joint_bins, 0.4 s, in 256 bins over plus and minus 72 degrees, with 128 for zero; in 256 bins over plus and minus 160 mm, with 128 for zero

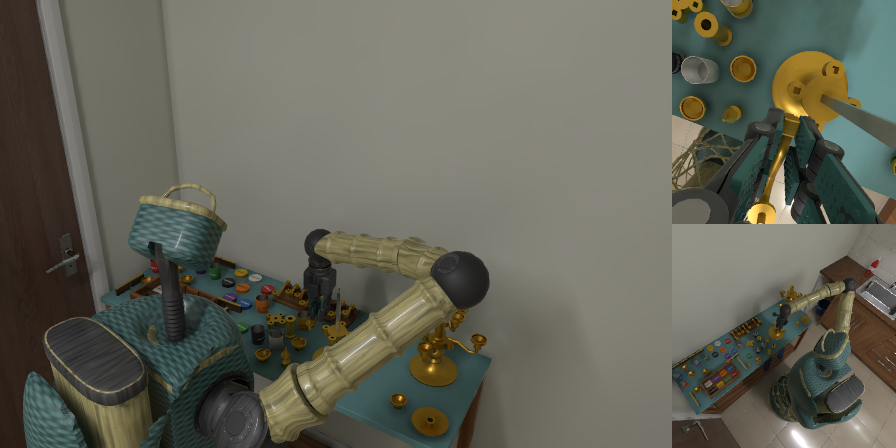R joints 133 30 67 127 -62 -69 67, 519 5 206, 6 4 -100, 30 -95 -1, 13. Torso joints 518. Camera -463 -869 1174, 68 57 -46, 66 -75 4

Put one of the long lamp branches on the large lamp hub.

128 130 127 129 127 128 127 1 128
